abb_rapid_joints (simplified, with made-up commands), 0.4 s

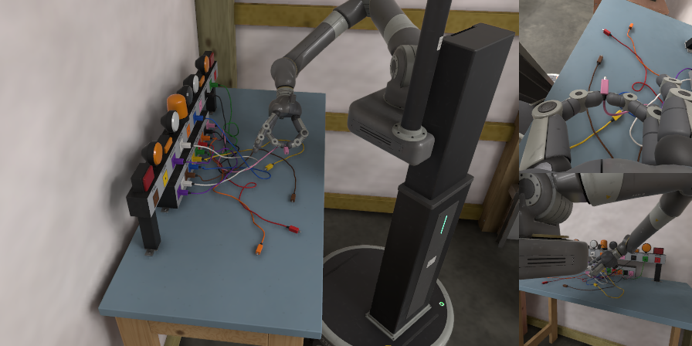R joints 36 74 63 122 -42 55 -33, 307 272 951, -59 49 -64, 54 83 14, 5, tips 0 -17 159, 30 95 177, 0 12 160, -30 95 176. Torso joints 859. Base. Camera -620 1119 1778, 63 -50 -60, -62 -78 0
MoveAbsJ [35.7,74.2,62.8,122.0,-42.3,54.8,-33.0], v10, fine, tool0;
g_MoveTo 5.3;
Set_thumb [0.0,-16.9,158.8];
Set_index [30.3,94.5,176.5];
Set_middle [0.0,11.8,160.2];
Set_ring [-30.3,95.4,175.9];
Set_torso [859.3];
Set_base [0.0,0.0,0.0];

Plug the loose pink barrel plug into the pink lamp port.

MoveAbsJ [47.7,69.4,64.8,126.6,-32.9,38.7,-17.7], v300, fine, tool0;
g_MoveTo 0.0;
Set_thumb [0.0,-6.6,152.4];
Set_index [30.3,94.2,176.7];
Set_middle [0.0,-3.4,151.3];
Set_ring [-30.3,96.1,175.9];
